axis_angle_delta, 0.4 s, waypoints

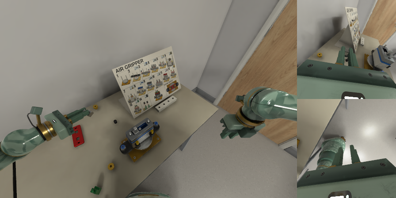R 339 -321 142, 0 0 -100, 1 -100 0, 23. L 428 278 180, 77 -59 -24, -60 -80 0, 11. Base. Head 0 48. Camera 131 0 593, 67 0 -74, 0 -100 0

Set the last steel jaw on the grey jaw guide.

right position: 0.0 0.0 0.0
left position: -1.1 -14.8 3.6; rotation: 0.52 0.59 -0.62 14.8; gripper: 0.0
base: 0.0 0.0 0.0
